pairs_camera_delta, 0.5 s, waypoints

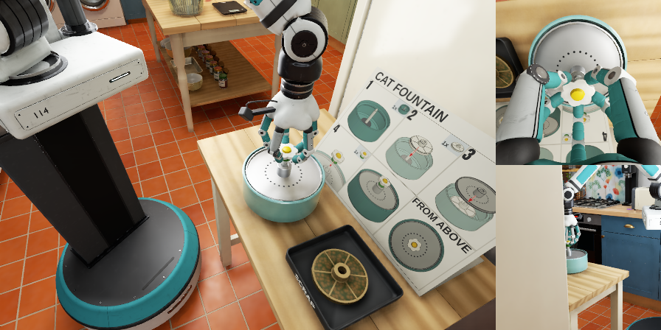R 87 -34 626, -2 70 72, 59 -57 57, 42, tips 0 -29 146, 27 -9 146, 16 23 146, -17 23 145, -29 -9 145. Base. Camera 573, 2 -70 -71

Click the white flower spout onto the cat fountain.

position x=+0 y=+14 z=+15 grip=-15 thumb thumb_x=+0 thumb_y=+28 thumb_z=-16 index index_x=-37 index_y=+15 index_z=-27 middle middle_x=-21 middle_y=-33 middle_z=-26 ring ring_x=+22 ring_y=-30 ring_z=-23 little little_x=+38 little_y=+10 little_z=-24 | base forward=+0 left=+0 turn_left=+0.0
